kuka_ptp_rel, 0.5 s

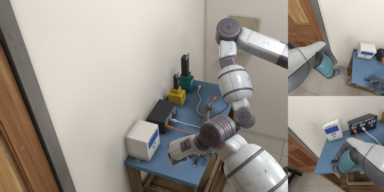R joints 145 17 -123 135 -160 72 4, 590 171 37, 23 75 -62, 94 -34 -6, 9, tips 21 37 153, 23 79 155, 8 54 93. L joints 131 86 -63 118 -88 85 -115, 617 422 295, 2 -42 -91, -91 -38 16, 10, tips 22 -37 153, 23 -79 155, 8 -55 93. Torso joints 270. Base. Camera 425 1249 1233, 29 -74 -61, -95 -29 -10

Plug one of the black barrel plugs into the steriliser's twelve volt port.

R: PTP_REL {A1 -1.15, A2 -1.08, A3 -0.48, A4 -3.62, A5 -0.40, A6 -1.80, A7 -0.17}
R: GRIP(9.5)
L: PTP_REL {A1 -0.14, A2 0.04, A3 -0.12, A4 0.06, A5 -0.08, A6 -0.17, A7 0.01}
SET_torso({t1 1.4})
